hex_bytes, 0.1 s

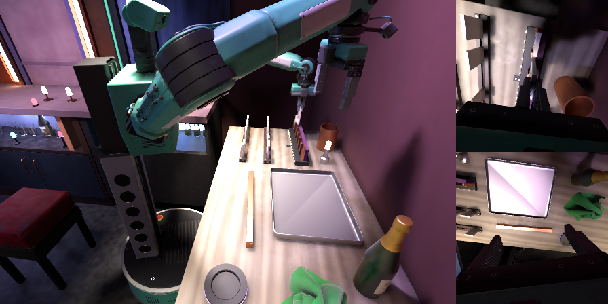R 253 184 551, 0 100 0, 17 0 -99, 110. L 365 437 1104, 0 100 0, 99 0 -14, 7. Base. Camera 614, -1 53 85, 100 1 0

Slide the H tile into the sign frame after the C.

80080080080080080000080080581C800800800F5F800800800
